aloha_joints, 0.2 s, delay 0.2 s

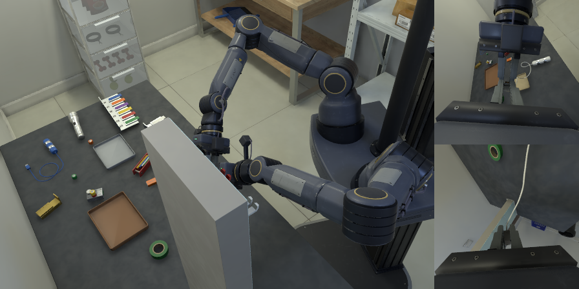R joints 36 61 60 99 142 -26 90, 540 -2 1023, 25 79 -56, -80 -15 -57, 13. L joints 32 49 56 115 68 -18 6, 524 10 1041, 53 -61 -59, -80 -15 -58, 13. Torso joints 587. Base. Camera 590 785 1963, -7 -69 -72, -98 20 -9
[0.554, 0.863, 0.983, 2.011, 1.181, -0.319, 0.107, 0.12, 0.623, 1.072, 1.050, 1.731, 2.479, -0.449, 1.568, 0.12, 0.587, 0.000, 0.000, 0.000]

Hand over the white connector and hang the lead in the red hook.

[0.553, 0.864, 0.984, 2.010, 1.180, -0.320, 0.108, 0.08, 0.629, 1.073, 1.055, 1.732, 2.481, -0.451, 1.565, 0.33, 0.587, 0.000, 0.000, 0.000]
